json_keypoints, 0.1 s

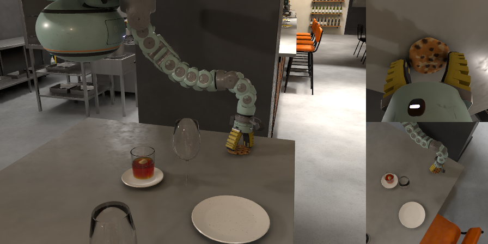R 649 -30 17, -9 -14 -99, -54 -83 16, 69. Camera 796 -1224 565, -28 89 -35, 96 30 0
{"arm": {"points": [659.6, -13.6, 135.0, 672.9, 7.0, 9.3, 624.9, -66.9, 23.9]}}

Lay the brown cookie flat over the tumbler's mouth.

{"arm": {"points": [656.2, -19.9, 131.8, 672.1, 5.7, 7.5, 624.4, -67.9, 17.6]}}
